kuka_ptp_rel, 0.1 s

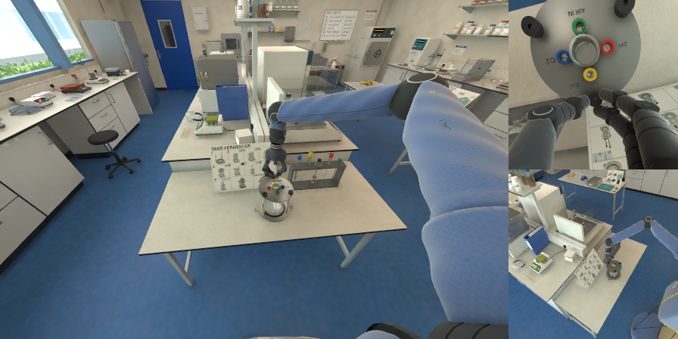R joints 100 32 -114 91 -72 8 75, 835 -208 1003, 0 -1 -100, 28 96 -1, 9, tips 0 -17 177, 15 19 177, -15 11 176. Torso joints 815. Base. Camera 144 -17 1640, 76 -9 -65, -12 -99 0

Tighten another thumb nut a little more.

PTP_REL {A1 -0.14, A2 0.04, A3 0.24, A4 -0.03, A5 -0.24, A6 -0.11, A7 1.71}
GRIP(0.0)
